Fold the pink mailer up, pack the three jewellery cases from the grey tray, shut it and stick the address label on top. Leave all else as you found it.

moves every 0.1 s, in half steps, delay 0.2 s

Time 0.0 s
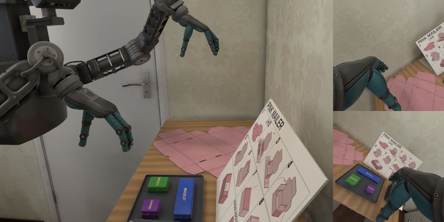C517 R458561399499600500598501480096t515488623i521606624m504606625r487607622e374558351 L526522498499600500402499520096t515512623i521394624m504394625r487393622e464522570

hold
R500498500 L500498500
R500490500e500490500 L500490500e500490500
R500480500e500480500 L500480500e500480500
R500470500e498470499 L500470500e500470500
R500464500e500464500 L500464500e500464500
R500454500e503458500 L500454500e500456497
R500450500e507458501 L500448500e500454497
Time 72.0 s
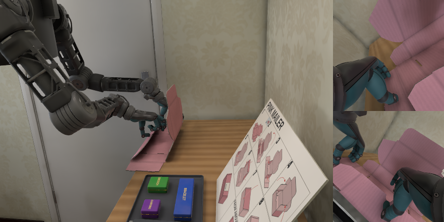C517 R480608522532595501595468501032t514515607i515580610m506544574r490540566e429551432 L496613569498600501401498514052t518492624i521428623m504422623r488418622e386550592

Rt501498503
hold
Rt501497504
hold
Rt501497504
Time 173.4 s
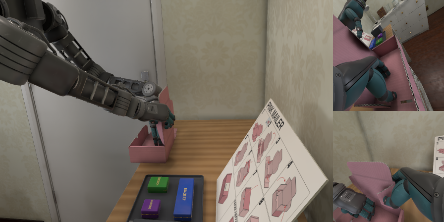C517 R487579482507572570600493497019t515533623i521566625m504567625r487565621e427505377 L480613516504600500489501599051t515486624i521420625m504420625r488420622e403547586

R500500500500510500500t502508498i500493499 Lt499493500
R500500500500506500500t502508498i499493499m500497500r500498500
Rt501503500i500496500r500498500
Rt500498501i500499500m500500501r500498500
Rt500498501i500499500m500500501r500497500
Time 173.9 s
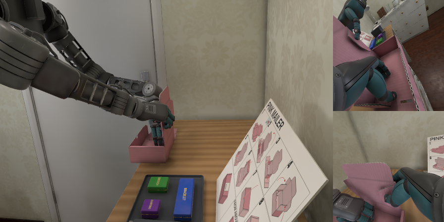C517 R488579483514571569599492488008t515538622i521561624m504563624r487562621e426507378 L480613516504600500489501599051t515486624i521420625m504420625r488420622e403547586

Rt501500500i500498499m500499500r500497500 Lt499493501
Rt501502500
Rt501503500i500498500
Rt501504499i500498500m500499500 Li500503500
Rt501506498i500496499
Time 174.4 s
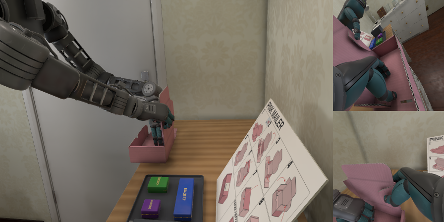C517 R488579483514571569599492488011t514535623i521561624m504562624r487559622e426507378 L479613516504600501489500599050t515486625i522421625m504420625r488420622e403547585

Rt501507498i500495499m500499500
Rm500499500r500498499
Ri500495499m500498500
Rt500503499i500496499r500499500 Lt500494499
Rt500504499i500496499 Li500503500
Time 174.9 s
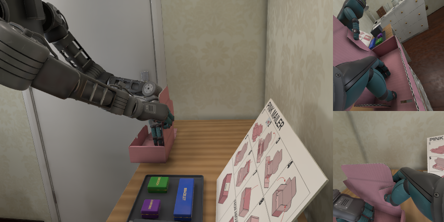C517 R488579483514571569599492488006t515539623i521559625m504560624r487558621e426507378 L479613516504600501489500599050t515486625i521421625m504420625r488420622e403547585

Rt499502499i500497499
Rt499501500
R496502499500496500500 Lt500493500
R494502498500492500500i500498500
R493502496499490502500i500499500
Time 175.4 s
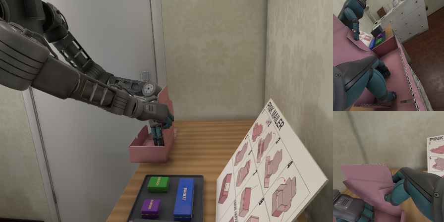C517 R488579483514571569599492489005t514538623i521558624m504559624r487557621e426507378 L479613516504600500489500599051t515486624i521421625m504420625r488420622e403547586

R493502496499490502500t500501500
R494502495499492502500t500501500i500499499 Li499502501
R494502495500492500500t500499500i500501500m500502500r500502500e503490497
R493502496498490499500t500497499i500503499m500504500r500504500
R492502494498490499500t500500499i500499499m500501499r500501500
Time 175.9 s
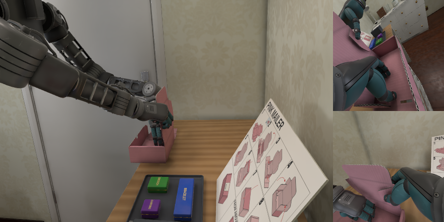C517 R487579482508571570600493496009t514536624i522560625m504559624r487558621e426505377 L479613516504600500489501599050t515486624i521421625m504420625r488420622e403547586

R492502494499490502500t500499499i500500499m500502500r500503500 Li500502500
R494502492499490502500t500493500i500506500m500507500r500510500
R492502491499488502500t501490500i499508500m500509501
R492502488500488500500t501487501i499511500m500509501r500510500
R491500485500490500500t501489501
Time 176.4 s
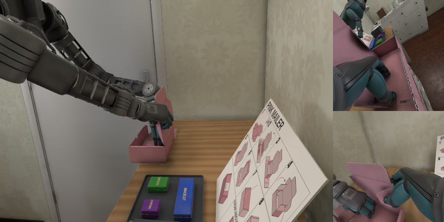C517 R486579481502572570600493505022t514529623i522566625m504566624r487565621e426503375 L479613516504600500489501599050t515486624i521421626m504420625r488420622e403547586

R490502481500498500500t501489500m500505500r500506500 Lt501493500i501502500
R490502474500506500500t501497500m500503500r500504500
R490502468500518500500m500503500r500503500
R491500467503530500500t500503500 Li500502500
R491502470503536500500t500502500r500501500e475516487
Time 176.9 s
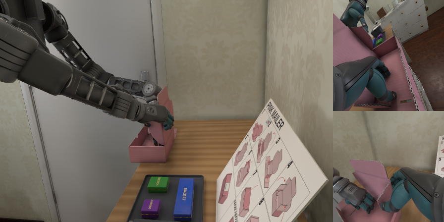C517 R484579476502572570600492505044t515516624i521576625m504575625r487576621e422503372 L479613516504600500489501599050t515486624i521421626m504420625r488420622e403547586

R491502470503538500500m500501500e479514491
R494500466503538500500t500499500i500501500m500501500r500501500e482512493
R495500465504538501500m500501500r500501500 Lt501493501
R498502465503536500500i500502500m500501500r500501500
R500502469503532500500m500501500r500501500
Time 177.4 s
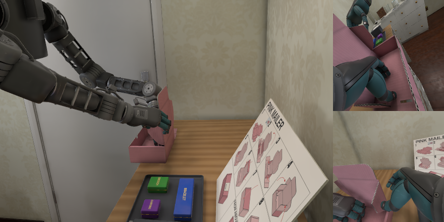C517 R484579468523570568597492476044t515517624i521576625m504576625r487577621e416506369 L479613516504600500489501599050t515486624i521420625m504420625r488420622e403547586

R498502475503524500500 Lt501494500
R498500483502518501500
R497502487500510500500
hold
R498502496500502500500
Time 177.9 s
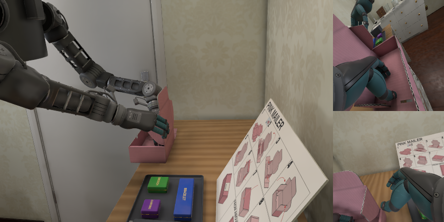C517 R485579462538569562589493454046t515516624i521578625m504577625r487578621e414509369 L479612517504600501489500599050t515485625i521420625m504420625r488420622e403547586

hold
Lt501495499
hold
hold
R489502501493486499500i500499500
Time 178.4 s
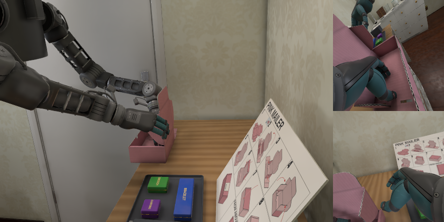C517 R485579462538569562588493453046t515516624i521578625m504577625r487578621e414509369 L479613516504600500489500599050t515486625i521421625m504420625r488420622e403547586

R479504501485474496500t500501500i500500501r500499500
R476504498481466495500t500506500i500498500m500499500e494474485 Li500502500
R476504501483466496500t500502500i500498500m500498500r500498500e496474486
R479502501483466496500t500505500i500497500e497476487
R475504502483466496500t500499500m500498500r500498500e495480488
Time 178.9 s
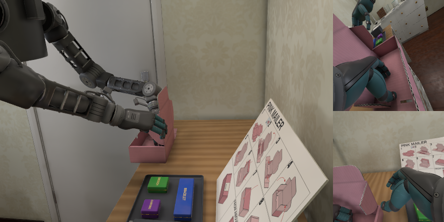C517 R481580462529574561595487471043t515519624i521577625m504577625r487577621e413505366 L479613516504600500489501599051t515486624i521420625m504420625r488420622e403547586

R475504502483464496500t500504500i500498500m500499500e496478489 Lt501494501
R473504501483466496500t499499500i500499500m500501500e499476492
R475504502481466495500t500505500i500497500m500499500r500499500
R472504503481466495500t500499500i501500500m500500501r500499500
R469506506480468496500t500504500i500498500m500498500r500499500
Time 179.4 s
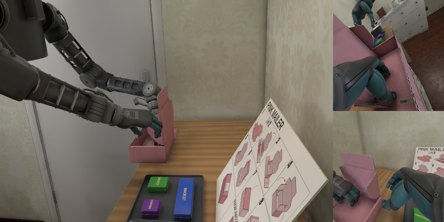C517 R475581462515582556598481502038t515521624i521574625m504575625r487575621e412499364 L479613516504600500489500599050t515486624i521420625m504420625r488420622e403547586

R463508514477470497500t500499500i500499500m501500500r500499500
R453506526473476498500t500499500i500499500m500498500
R442508533468482497500
R432510542464490496500i500501500
R429512542464496499500t500499500
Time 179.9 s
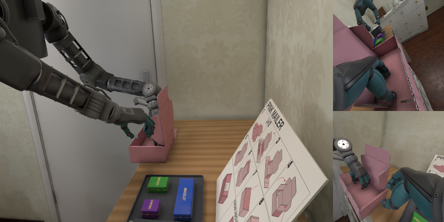C517 R466582466505591540593481531035t515522624i521572625m504574625r487574621e418494366 L479613516504600501489500599050t515486625i521421625m504420625r488420622e403547586

R449508530476500501500e534516531
R478504511490500500500e513510513 Lt501495500
Re502502501
R498500499
Li499502500
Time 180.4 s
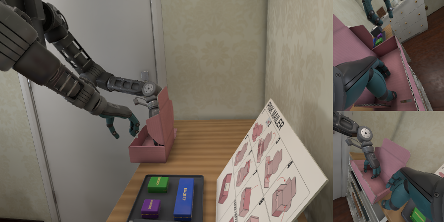C517 R455584472506597521592486537037t515521624i521573625m504573626r487573621e425496372 L479613516504600501489500599050t515486625i521420625m504420625r488420622e403547586

Rt515505501i500511501m500505501r500501500
Rt540526492i502531497m500526503r499513502
Rt551547477i504553485m500551497r498537498
Rt537562461i505557473m500565483r496555487
Rt503563454i504537478m501551478r496555476
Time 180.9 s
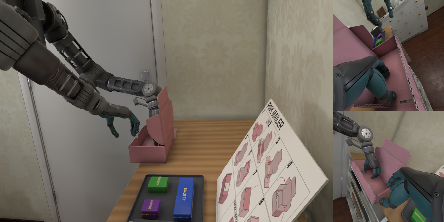C517 R455584472506597522592486537042t542533623i522593625m504588629r487581623e425496372 L479613516504600501489500599050t515486625i521421625m504420625r488420622e403547586

Rt489541468i502515489 Li500501501
Rt487518487i500505495r500510492
Rt494500502i497493507m500501499r501498502
Rt497486510i491464523m499463517r501478514 Lt502495499
Rt490473514i491430527m500414505r504429512
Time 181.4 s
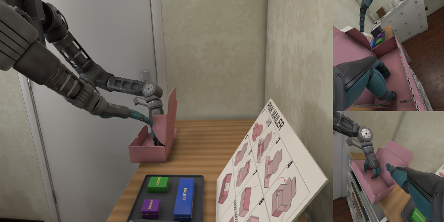C517 R455584472506597522592486537027t559602574i526640601m505648608r483640602e425496372 L479612516504600500489500599050t515486625i521421626m504420625r488420622e403547586

Rt479460509i495421516m501404471r506406477 Li501501500
Rt468455499i499441501m502435452r506426451
Rt475468494i500472496m501477463r503469452
Rt485484493m501496487
Rt494494498i501495498m500499494r500500493 Lt501495501i500501500
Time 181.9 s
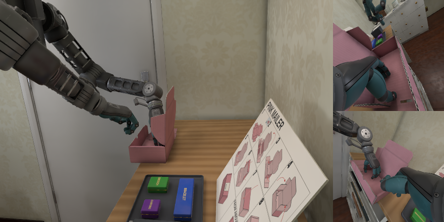C517 R455584472506597522592486537000t533557586i517553626m506546584r489541579e425496372 L479613516504600499489501599051t516486624i521421626m504420625r488420622e403547586

R498502506t498498499
R507504542497500495500t498497499i500497499
R515506582493498486500i500499500
R524508606494498482500e569544601
R534512598494498482500i500500501e561538602
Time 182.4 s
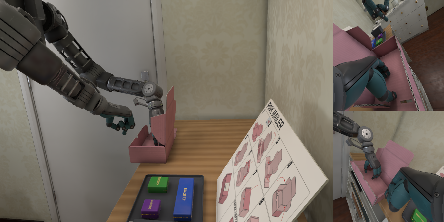C517 R456584477508598520591484537000t522545581i517547624m506544575r490540566e431500380 L479613516504600500489500599051t515487624i521421625m504420625r488420622e403547586

R560524565495500488500i500502501e541524576
R578540531497500495500e521516546
R574562504e507520529 Li500501500
R551584498e498534527
R522590495e491546526
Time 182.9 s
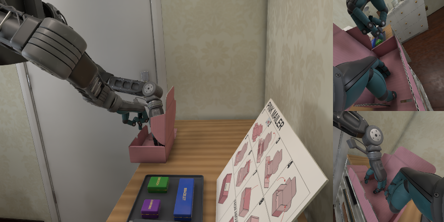C517 R471591494519597516589476539000t521544581i518548625m506544575r490540566e441507397 L479613516504600500489500599050t516486624i521420625m504420625r488420622e403547586

R507582495e488546524
R495562496e489536517
R495542496e493524512
R496522499 Lt501496500
hold
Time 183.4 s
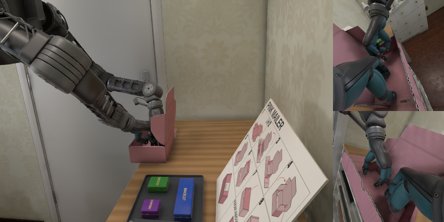C517 R476609494519597516589476539000t521544581i518548625m506544575r490540566e438516402 L479613517504600500489500599050t515486624i521420625m504420625r488420622e403547586

R498502499
hold
hold
hold
R496506499 Li500501501
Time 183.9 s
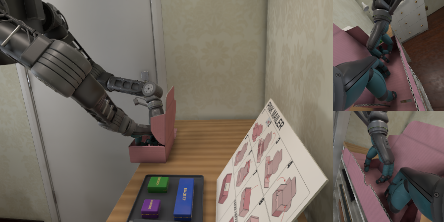C517 R476611494519597516589476539000t521544581i518548625m506544575r490540566e438517403 L479613516504600500489500599050t515486624i521420625m504420625r488420622e403547586

R497514500
R497522500
R497524500
R497524500 Lt500496501
R493530499
Ri499504501
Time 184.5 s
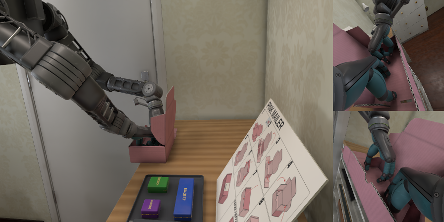C517 R477613495519597517589475539000t521544581i518545624m506544575r490540566e437519404 L480613516504600500489501599050t516486624i521421626m504420625r488420622e403547586

R487530497 Lt500495500i499500500
Ri499505502
Ri498509503 Li499499500
hold
R487532497 L489486504
